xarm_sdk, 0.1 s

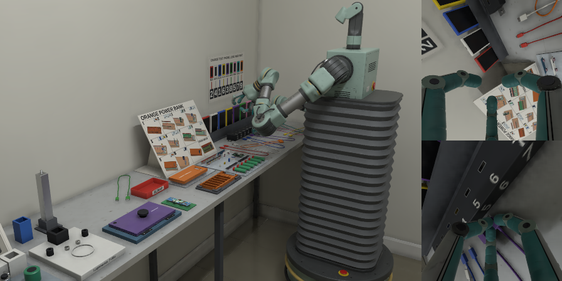R 589 -149 17, 60 9 -80, -79 -10 -60, 6, tips 0 -6 146, 13 5 146, -12 5 146. L 540 159 237, 73 0 -68, -68 0 -73, 36, tips 0 26 132, 23 -13 132, -23 -13 132. Base. Camera -467 1975 679, 52 -80 -29, -84 -54 0
right.set_servo_cartesian([589.0, -148.9, 16.7, -142.9, 0.5, -82.2])
right.set_gripper_position(37)
right.move_thumb(0.0, -6.1, 145.7)
right.move_index(12.6, 5.3, 146.1)
right.move_middle(-12.4, 5.1, 146.4)
left.set_servo_cartesian([540.1, 159.0, 237.0, -132.8, 0.1, -89.8])
left.set_gripper_position(214)
left.move_thumb(0.0, 25.8, 132.5)
left.move_index(22.6, -12.7, 132.5)
left.move_middle(-22.6, -12.7, 132.5)
base.move(0.0, 0.0, 0.0)

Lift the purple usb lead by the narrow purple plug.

right.set_servo_cartesian([588.6, -149.9, 16.5, -142.9, 0.5, -82.2])
right.set_gripper_position(0)
right.move_thumb(0.0, -0.1, 141.7)
right.move_index(0.6, 0.3, 140.1)
right.move_middle(0.6, 0.1, 140.4)
left.set_servo_cartesian([540.2, 158.9, 236.9, -132.8, 0.2, -89.8])
left.set_gripper_position(216)
left.move_thumb(0.0, 25.9, 132.4)
left.move_index(22.5, -13.5, 132.4)
left.move_middle(-22.5, -13.5, 132.4)
base.move(0.0, 0.1, 0.0)
